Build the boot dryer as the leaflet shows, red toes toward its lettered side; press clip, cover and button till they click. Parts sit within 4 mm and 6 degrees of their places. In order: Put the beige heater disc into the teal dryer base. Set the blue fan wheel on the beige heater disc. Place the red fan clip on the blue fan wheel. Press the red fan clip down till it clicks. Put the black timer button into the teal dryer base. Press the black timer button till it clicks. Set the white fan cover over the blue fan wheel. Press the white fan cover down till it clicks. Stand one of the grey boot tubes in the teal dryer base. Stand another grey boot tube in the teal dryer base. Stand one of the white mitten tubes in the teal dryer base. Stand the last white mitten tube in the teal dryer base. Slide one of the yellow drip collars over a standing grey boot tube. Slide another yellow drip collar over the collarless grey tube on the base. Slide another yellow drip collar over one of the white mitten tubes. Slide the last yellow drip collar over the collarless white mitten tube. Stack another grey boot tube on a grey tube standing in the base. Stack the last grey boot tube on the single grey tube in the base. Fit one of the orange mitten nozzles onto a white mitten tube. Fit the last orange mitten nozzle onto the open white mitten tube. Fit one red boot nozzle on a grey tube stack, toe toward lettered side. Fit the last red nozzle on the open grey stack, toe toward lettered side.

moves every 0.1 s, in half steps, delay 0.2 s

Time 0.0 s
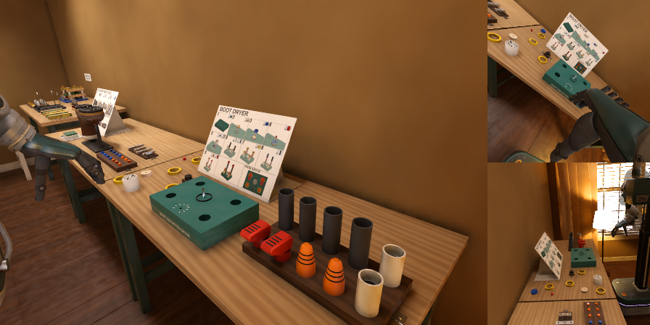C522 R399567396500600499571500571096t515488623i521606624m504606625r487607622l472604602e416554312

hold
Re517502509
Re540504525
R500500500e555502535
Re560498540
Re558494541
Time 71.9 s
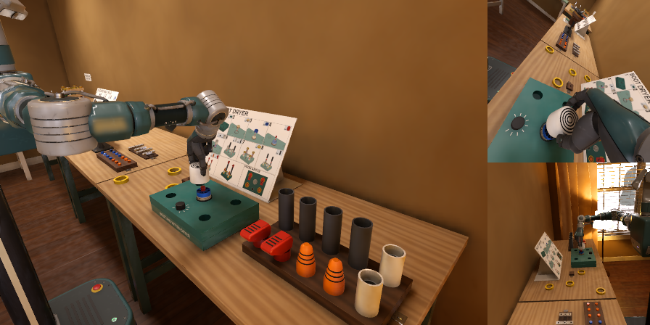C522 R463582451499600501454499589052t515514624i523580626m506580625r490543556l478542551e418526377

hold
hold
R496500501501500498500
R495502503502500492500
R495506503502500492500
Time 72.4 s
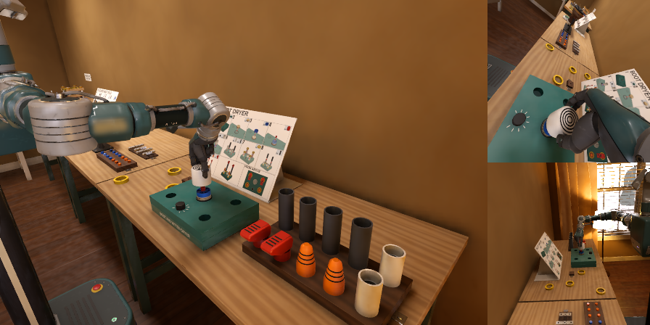C522 R464583451500600500454500589052t515514624i523580626m506580625r490543556l478542551e418526377

R496508501
R497510501501500498500
R498510499
R496510499
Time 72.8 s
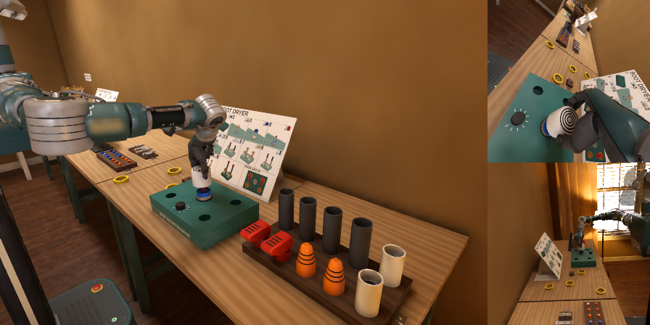C522 R464585451504600501454501589052t515514624i523580626m506580625r490543556l478542551e417526376

R496508501
R497508501
R497510501
R498510499
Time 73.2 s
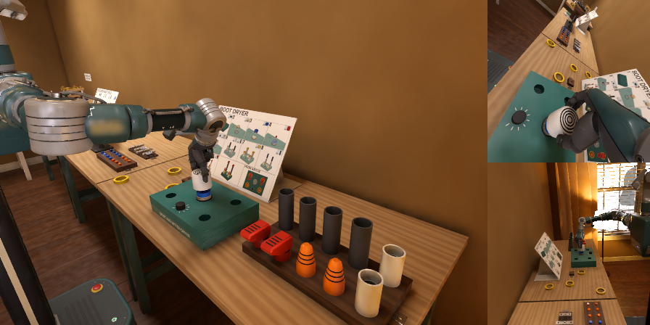C522 R463588451505600502455501589052t515514624i523580626m506580625r490543556l478542551e418526376

R498508499
R497508501
R497510501
R497510501
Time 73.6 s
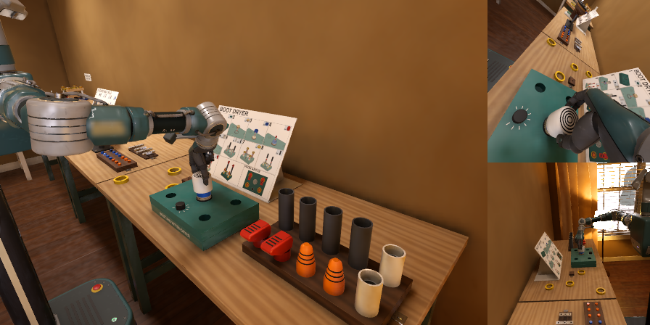C522 R464590451504600502454501589052t515514624i523580626m506580625r490543556l478542551e418526376

R496510499
R496510499
R498508499
R497508501
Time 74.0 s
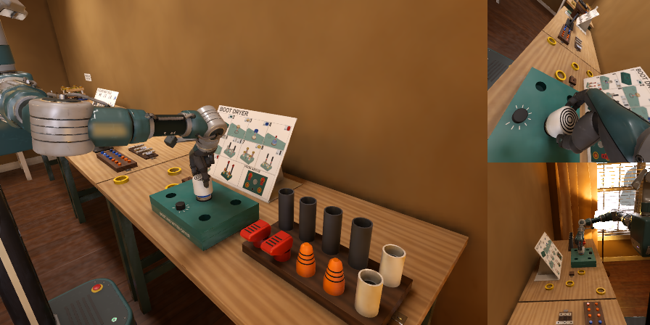C522 R464592451504600501454501589052t515514624i523580626m506580625r490543556l478542551e418527376

R497510501
R497510501
R498508499
R498508499
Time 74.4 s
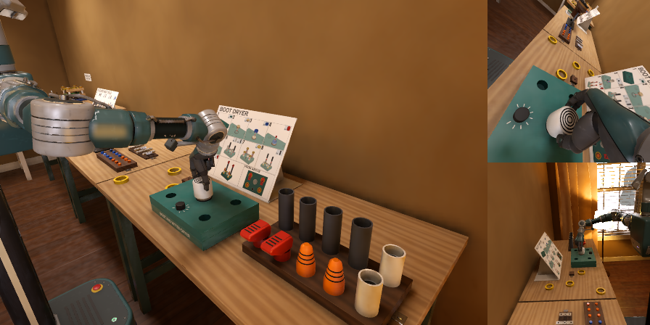C522 R464595451505600501455501589052t515514624i523580626m506580625r490543556l478542551e418527377

R496510501
R496508501
hold
hold
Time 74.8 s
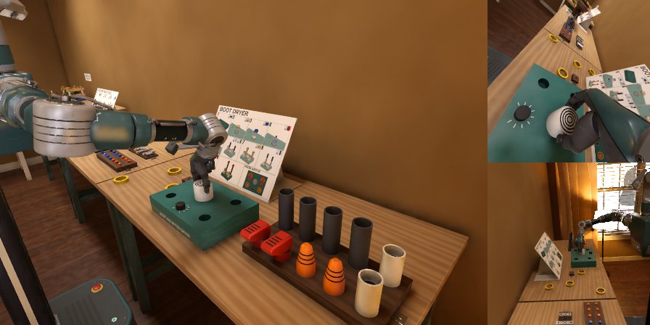C522 R464597451505600501455501589052t515514624i523580626m506580625r490543556l478542551e419527377

R497500501t501517498i499491499m500492499
Rt501500500i500499500m500499500
Rt500499500i500501500m500501500
R497498501t500499500i500502500m500502500
R498486499499500502500t500499500i500502500m500502500
R498474499t500498500i500503500m500503500
R497470501499500502500t500495500i500505500m500505500r500500503l501498502
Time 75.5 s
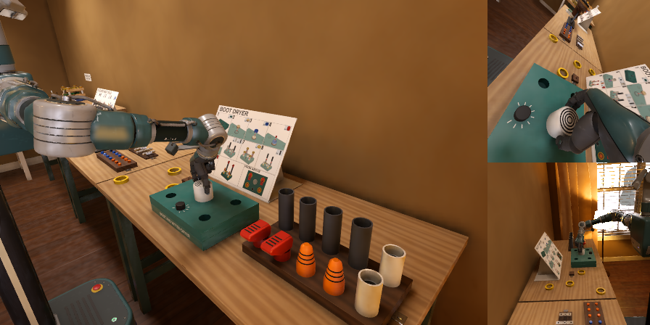C522 R464597451505600501454501589056t515511624i523582626m506582625r490543556l478542551e419528377

R496474501499500504500t500497500i500503500m500503500r500499503l500499503
R494482504i500501500r500498507l501498505
R494488513499500502500r500499504l500499503
R485494527499500504500t500501500l501498503
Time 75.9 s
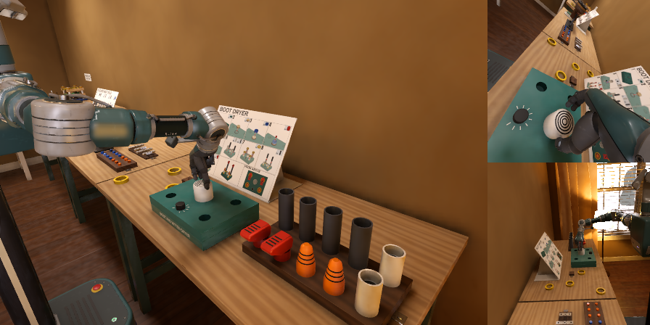C522 R463592451502600501454500589064t515507624i524586626m506586625r490542558l478541553e419527377

R480498538r500500502l501499503
R480500536
R483500526r500500502
R489508513r500500502l500500501
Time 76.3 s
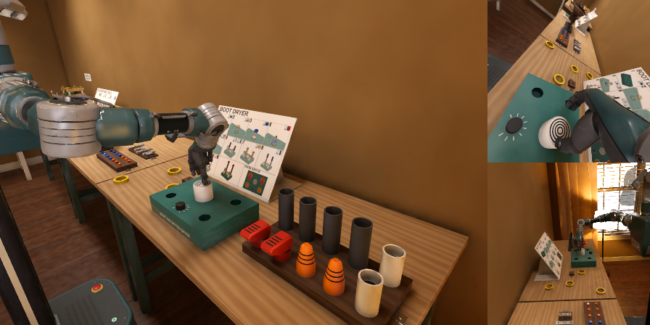C522 R461591457500600500454500589064t515508624i524586626m506586625r490541563l479538558e420528379

R494518504
R498524499
R498530499t500501500e505502504
R498536499r500500501e507500504
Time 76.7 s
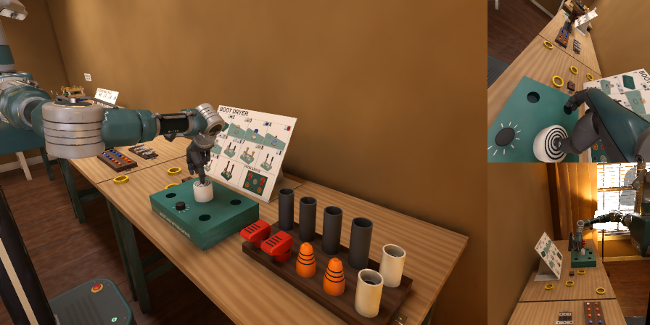C522 R459592460500600500455500589064t515507624i524586626m506586625r490541565l478538559e421529380

R499540497501498503500
R499542496t500504501
R498538493t500505501
R498524493t499505501
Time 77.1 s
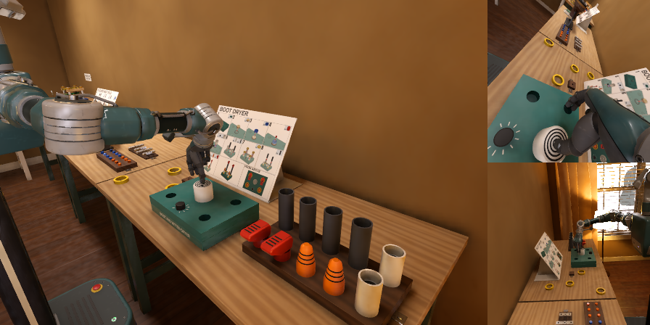C522 R459592460503600498455503589066t515505624i524586626m506586625r490541566l478538559e422528381

R499510496
R499494497t500504502
R496484501
R496484501
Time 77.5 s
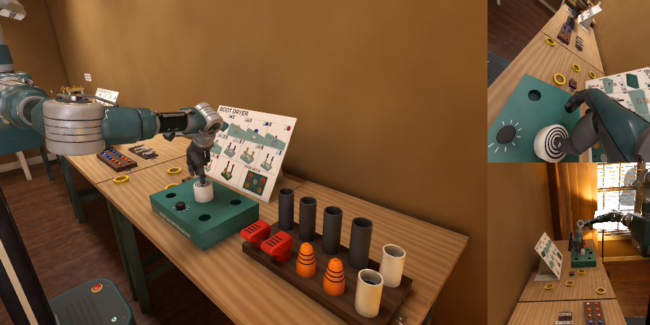C522 R459592459502600497454504589063t515508624i524586626m506586625r490541566l478538559e422529380

R494488500t500498499
hold
hold
R501482498500502500500
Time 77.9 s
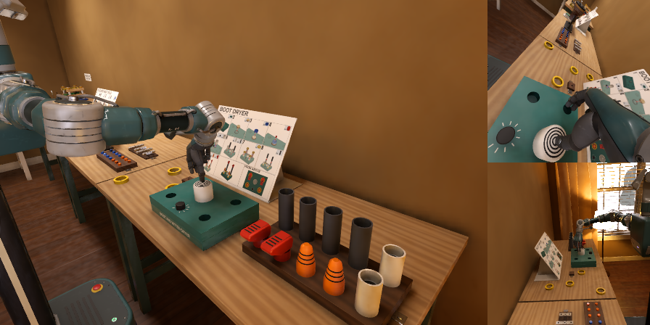C522 R459590459500600500454500589061t515510625i524586626m506586625r490541566l478538559e421528379

R508466496500506500500t500499500
R523462486500514500500
R540468475500524500500
R551476466500532500500
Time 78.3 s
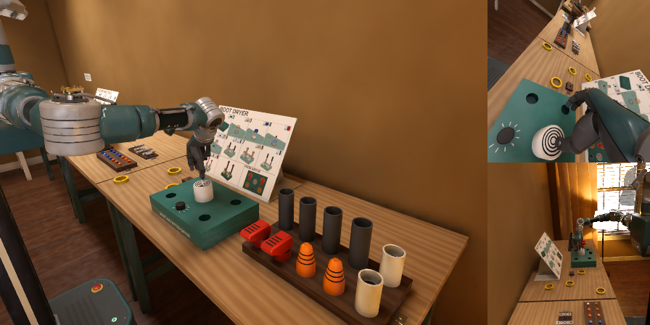C522 R460586459500600500456500590063t515508624i524586626m506586625r490541566l478538559e421527379

R557482461500534500500
R558488462500536500500
R560492463500536500500
R560494463501536498500
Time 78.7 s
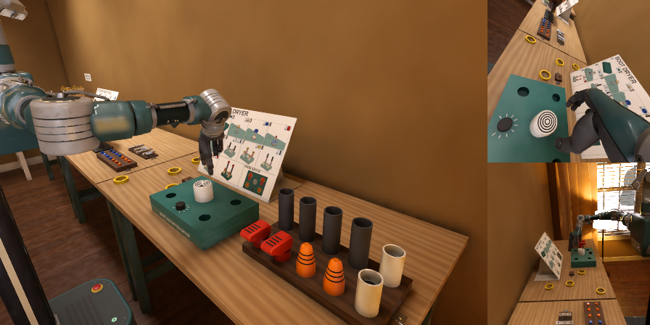C522 R473581451500600500479500598063t515508624i524586626m506586625r490541566l478538559e419526377

R558494462501536498500
R558492462498536499500
R558492464498536499500
R558492464501536498500
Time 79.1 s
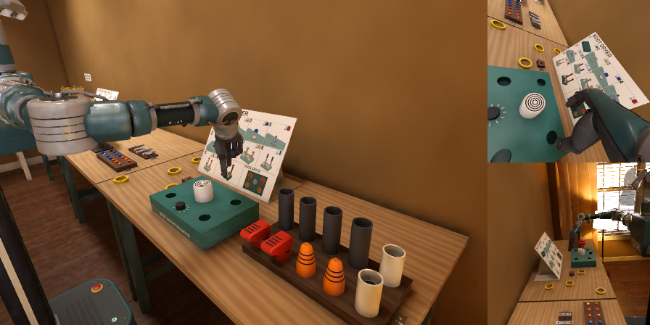C522 R486580443500600501507500600063t515508624i524586626m506586625r490541566l478538559e419526377

R558492464501534498500
R558492462498534499500
R558492464500536500500
R558492462501536498500
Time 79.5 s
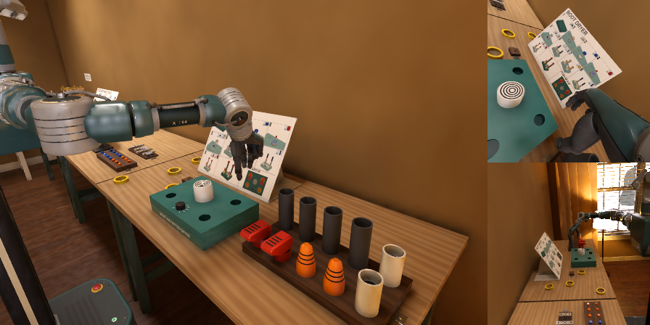C522 R498579436500600500530500596063t515508624i524586626m506586625r490541566l478538559e420526378

R558492462499536497500
R556494463498534499500
R550498468500532500500
R545502472501528498500
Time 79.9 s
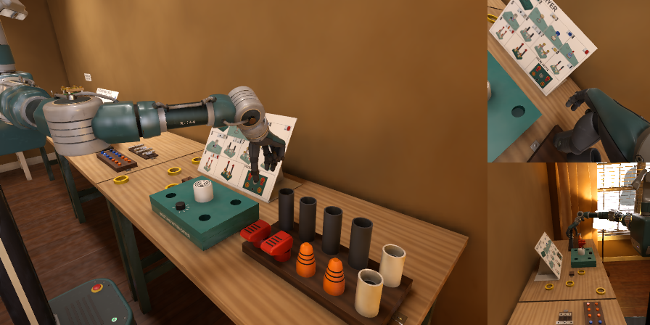C522 R513577426500600500557500582063t515508624i524586626m506586625r490541566l478538559e424528383

R535506477499522497500e518502523
R524512485498516499500e514500521
R514514490498510499500
R504510495500506500500
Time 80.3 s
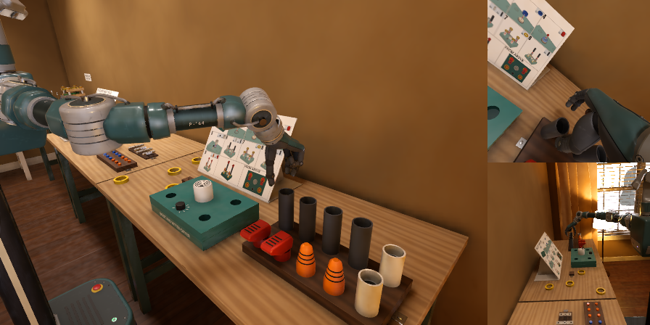C522 R522578421500600501570500571063t515508624i524586626m506586625r490541566l478538559e426529387

R499502497501502498500
hold
hold
hold
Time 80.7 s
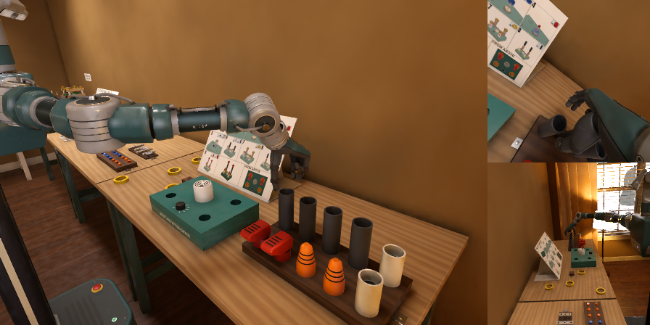C522 R524580419500600500574500567063t515508624i524586626m506586625r490541566l478538559e427529388

hold
R497512503t500505500i500496500m500495500
R497526503
R496538501i500496500m500495500
R496540501t500504500i500495500m500495500
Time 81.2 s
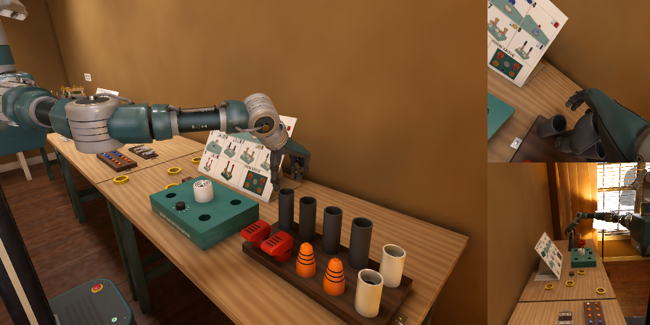C522 R524581420500600500574500567061t515509624i524585626m506585625r490541566l478538559e427529388

R496534501t500504500m500495500
R496524501t500504500i500495500m500495500
R496512501t500504500i500495500m500495500
Rt500504500i500494500m500495500
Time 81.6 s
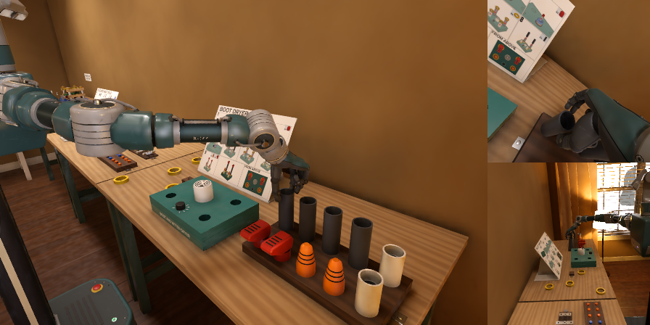C522 R524590420500600500574500567049t515515624i523579626m506578625r490541566l478538559e428532389

Rt500504500i500494500m500495500
Rt500504500i500494500m500495500
Rt500499500i500497500m501500500
R496494501t500508499i500496499m500497499r500500499l501501500
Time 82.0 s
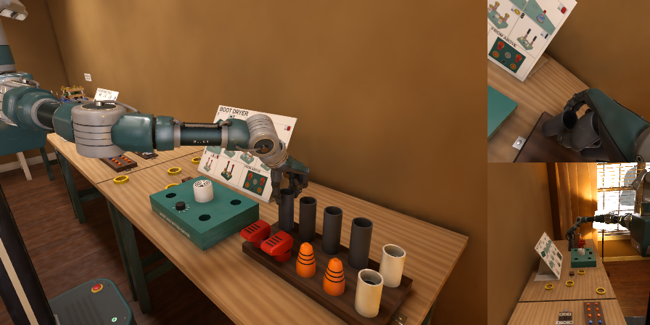C522 R524592420500600500574500567038t515519625i524572626m506572626r490541566l478538559e428532389

R496480501t501516497i499494498m500494498r500500497l501501498
R496460501t502522495i499491498m500491497
R487438508500496500500i499490498r500500497l501500497
R475428519500488500500t502521495i499488497m500489496r500500497
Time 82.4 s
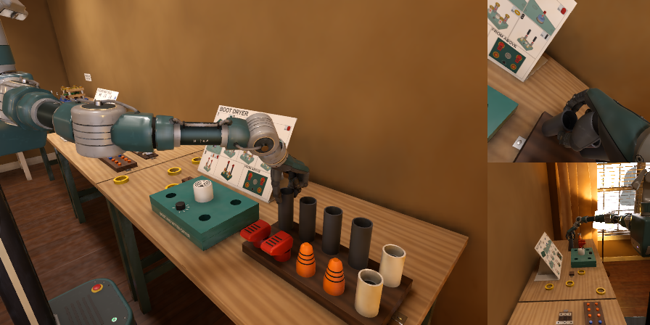C522 R524590420500600500574500567036t515520624i524571626m506571625r490541565l479539559e428532389

R455438534500476500500l500500498
R440454548500468500500r500500497l500500498
R432468556500464500500
R429476557500462500500m499490497r500501497l500501498
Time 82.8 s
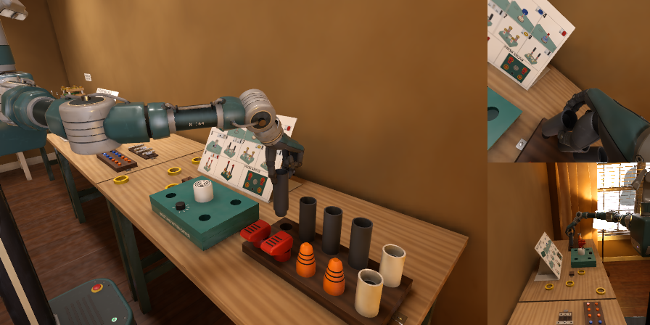C522 R520577424500600500567500574035t515521624i524571625m507570625r490541561l479539555e425528385

R429480557500462500500
R431480558499462502500
R431478558499462502500r500501498l500501498
R431478558502464501500
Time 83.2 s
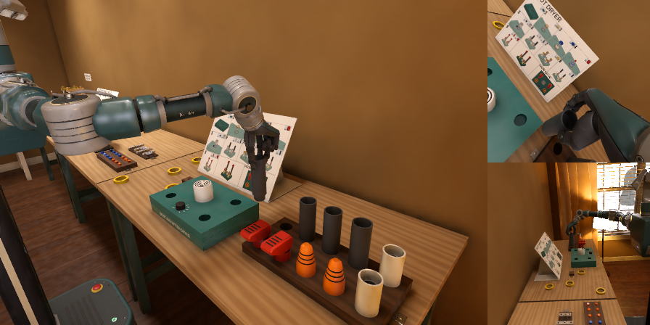C522 R505572436501600500544500590035t515521624i524571625m506570625r490541558l478540553e422527380

R432480556502464501500
R432480556500462500500
R431478558500462500500
R432478556499464502500
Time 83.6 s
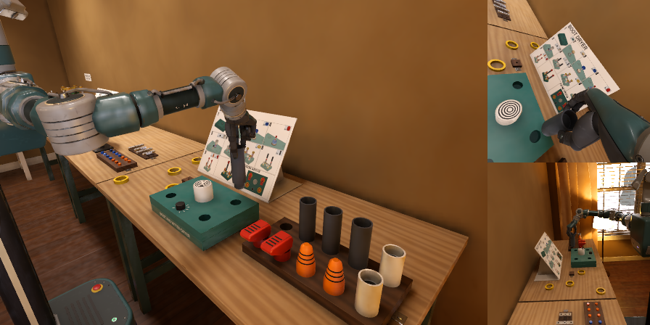C522 R491568448500600500518500598035t515521624i524571625m506570625r490542556l478541551e421526380

R432480556499464502500e513498513
R431482558500462500500e514498515
R431484558502462501500e517500520
R432490556502464501500e517506524
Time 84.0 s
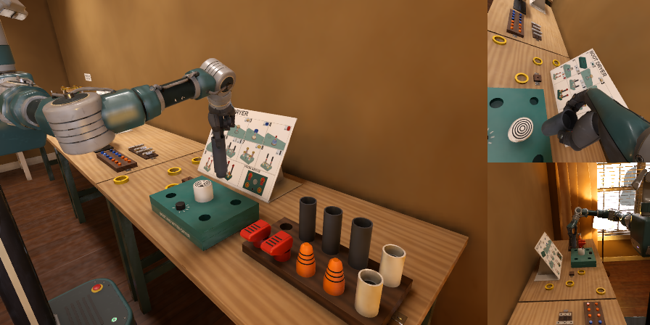C522 R476564460500600500490500600035t515521624i524571625m506570625r490542556l478541551e423526382

R435506553499466502500e518504523
R440524548499468502500
R460540531500478500500
R481554515
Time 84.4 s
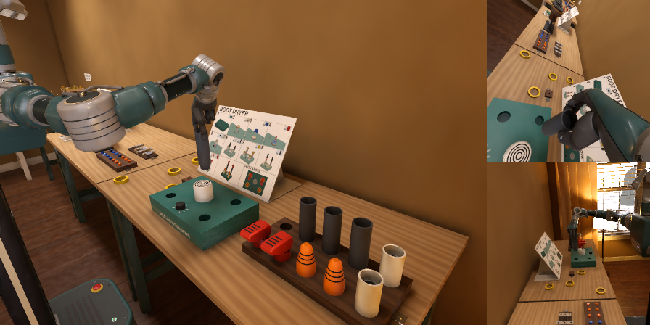C522 R461563474500600500461500592035t515521624i524571625m506570625r490542556l478541551e428527388

R492550504500498500500t502515497i499492498m500493498r500501499l500501500
R496536501
R498516499
R498504499t501515497
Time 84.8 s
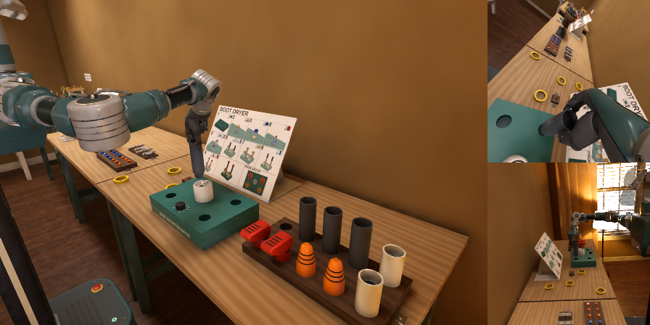C522 R457573477500600500454500589035t516521624i524571625m506570625r490542556l478541551e428529389

hold
hold
R497498501
R497502501
R497506503502500501500
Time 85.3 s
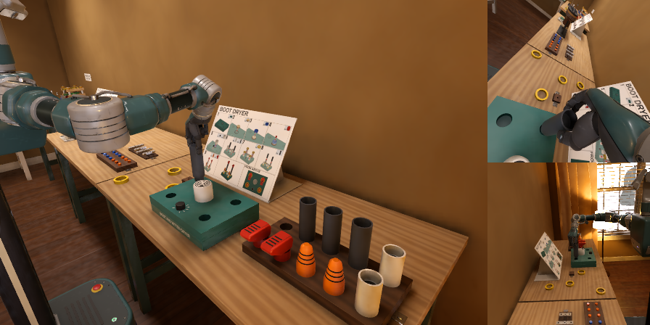C522 R457575477500600500454500589035t516520624i524571625m506570625r490543556l478542551e428529389

R497508501
R497508501
R497510501
R497510501
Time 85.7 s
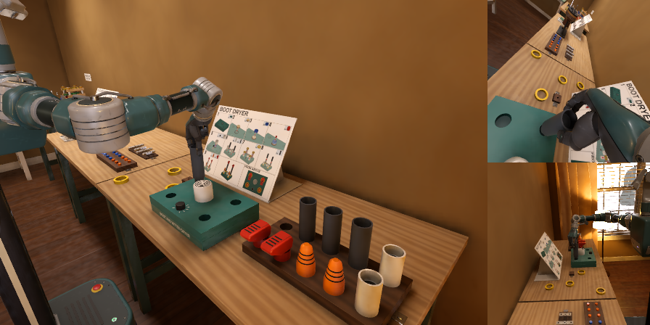C522 R457577477499600501454499589035t516520624i524571625m506570625r490543556l478542551e428530389

R498510499
R496508499
R496508499
R497510501
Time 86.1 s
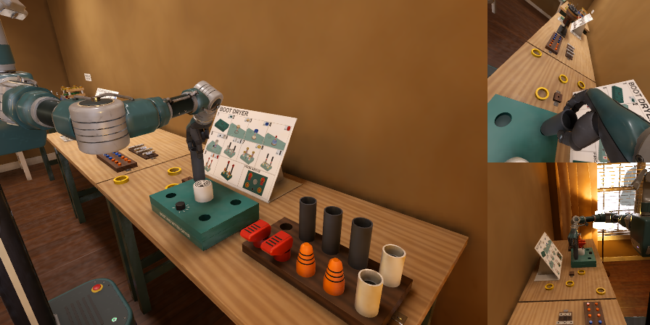C522 R457579477499600500454499589035t516520624i524571625m506570625r490543556l478542551e428530389

R497510501
R497510501
R498508499
R496506499t500515497
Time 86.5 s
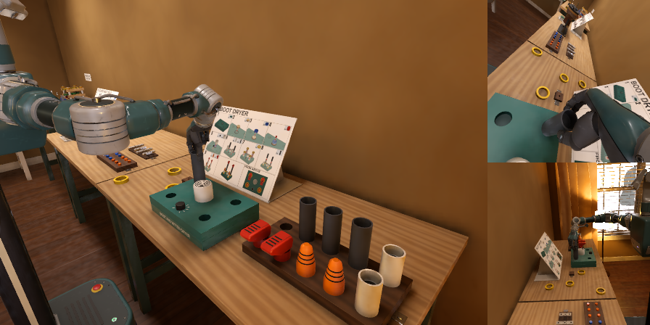C522 R457582477500600500454499589035t516520624i524571625m506570625r490543556l478542551e428531389

R496502501
hold
hold
R498500499t500508499i499496499m500497499
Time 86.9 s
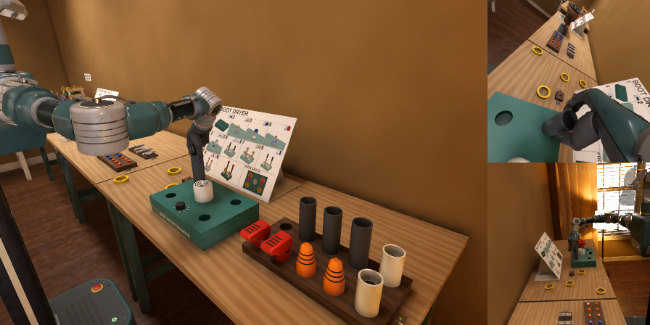C522 R457583477499600500454499589035t516520624i524571625m506570625r490543556l478542551e428531389

Rt501500500i500499500m500499500
Rt500499500i500501500m500501500
R497496501t500499500i500502500m500502500
R497480501t500499500i500503500m500503500
R498462499t500498500i500503500m500503500
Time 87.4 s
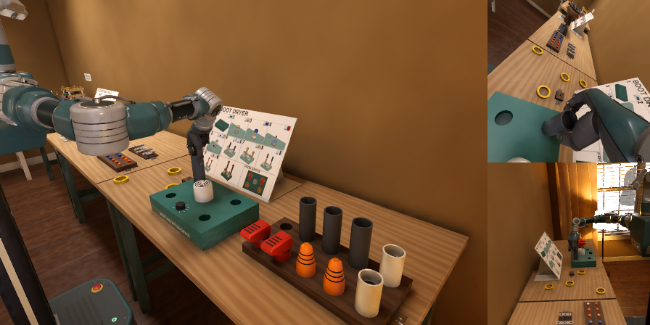C522 R457583477500600500454499589038t516518625i524572625m506571625r490543556l478542551e428531389

R507448490500508500500t500493500i500508500m500509500r500499504l501498502
R520446477500516500500t499490500i500511500m500512500l500499503
R537460464500526500500r500498507l501498505
R548480456498534499500l500499504
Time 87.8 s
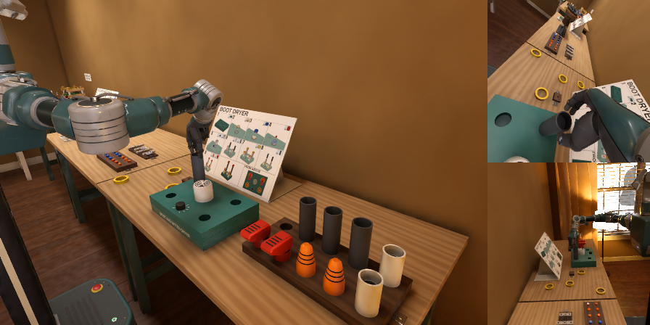C522 R458576476499600501456499590046t516516625i524577625m506576625r490543557l478542551e428530388

R551494451498536499500r499501503
R551500451500536500500r500500502l500500502
R551502451501536498500r500500502
R551502451501538498500l501500502
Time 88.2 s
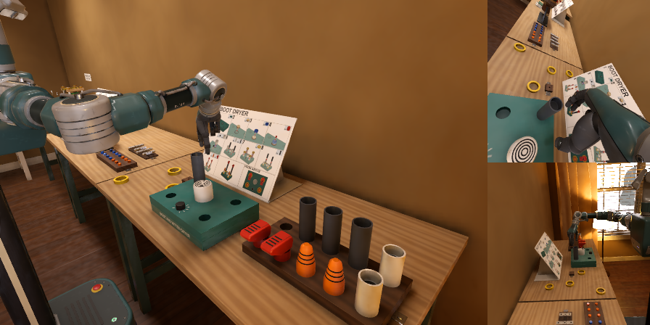C522 R469571466499600500481500598063t515508625i524585625m506585625r490541563l478540557e423527382

R551502451500538500500r500499501
R551504451498536499500r500499501
R551504451498536499500l500499501
R551502451501536498500
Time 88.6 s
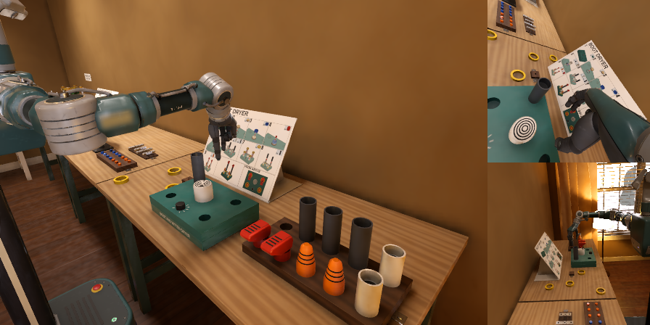C522 R480572457499600501506499600063t515507625i524585625m506586625r490541565l479540559e421526379

R549502451501536498500
R549502453500536500500
R551502451498538499500
R551502451498538499500
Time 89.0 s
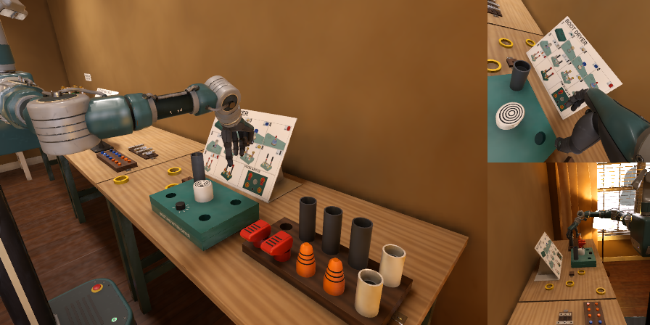C522 R492573446500600501532499595063t515507625i524585625m506586625r490540566l478539560e419526377

R551502451499536497500
R551502453501536498500
R551502453500536500500
R551502451498536499500
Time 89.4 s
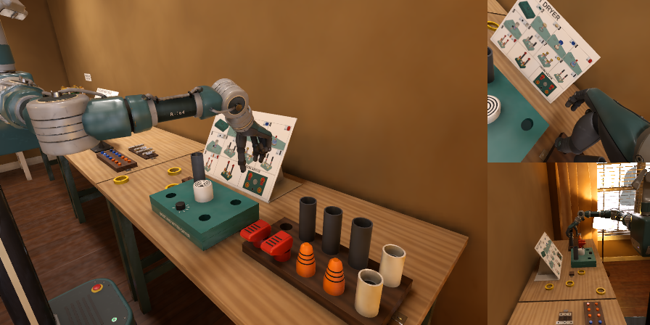C522 R503574435500600500557500582063t515507625i524585625m506586625r490540566l478539560e419526377

R551502451498536499500
R551500451501538498500
R551500453501538498500
R549502451498536499500e523502526
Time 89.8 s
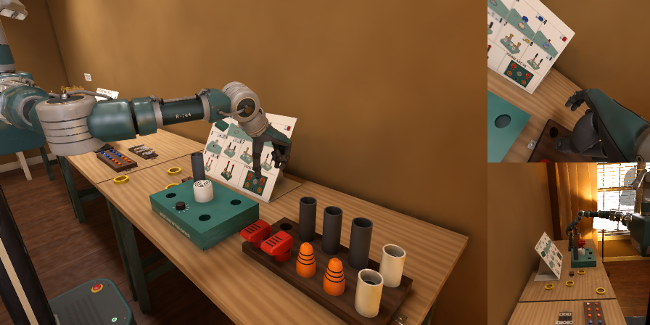C522 R517575423499600500579501561063t515507625i524585625m506586625r490540566l478539560e422527381

R548504455498534499500
R545506458499532497500
R537510464498528499500
R531512470498524499500
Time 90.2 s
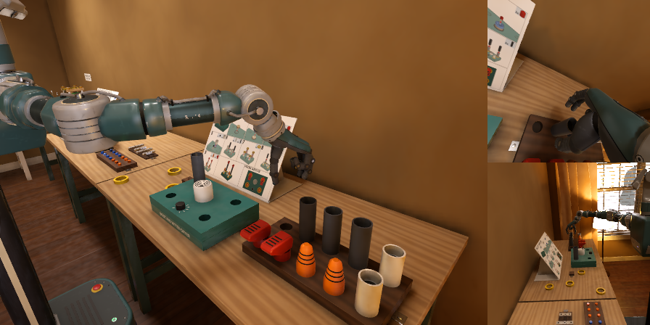C522 R527575414499600500592500540063t515507625i524585625m506586625r490540566l478539560e425528385

R521516480501518498500
R513518487501510498500
R502512492498504499500
R498502499498502499500
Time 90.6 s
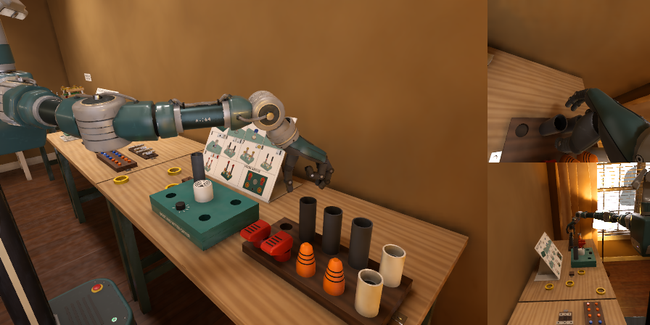C522 R535579407500600500597500523063t515507625i524585625m506586625r490540566l478539560e429529391

hold
hold
hold
hold
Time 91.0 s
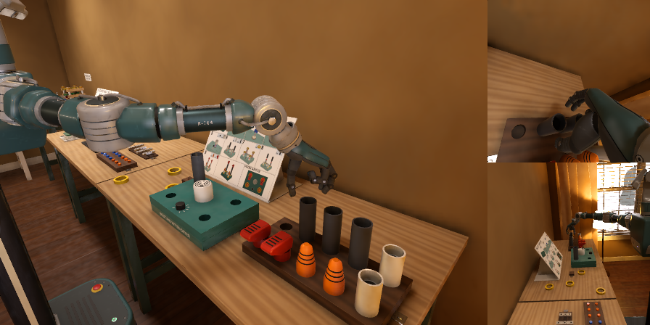C522 R536580406500600500598500521063t515507625i524585625m506586625r490540566l478539560e430530392

R494498500
hold
hold
R495496503
hold
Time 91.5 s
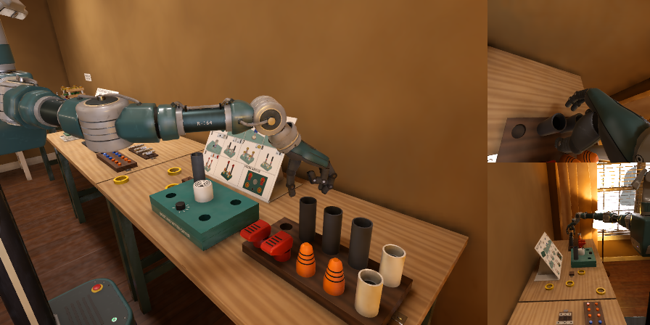C522 R536580406500600500598500521063t515507625i524585625m506586625r490540566l478539560e430530392

hold
R495510503t500504500i499495500m500495500
R497524503
R497536503t500504500i500495500m500495500
R495540503t500504500i500495500m500495500
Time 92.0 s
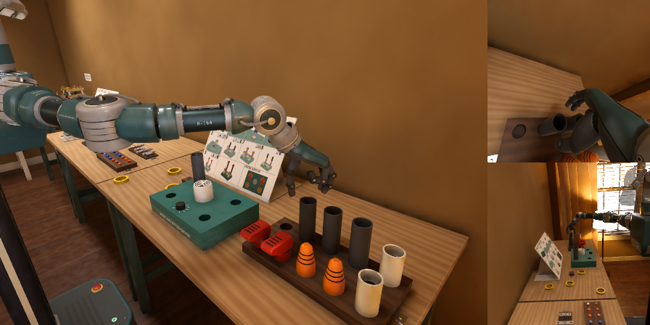C522 R535581407500600500598500521061t515508625i524584625m506584625r490540566l478539560e430530392

R496534501t500504500i500495500m500495500
R496522501t500504500i500495500m500495500
R496510501t500504500i500495500m500495500
Rt500504500i500495500m500495500
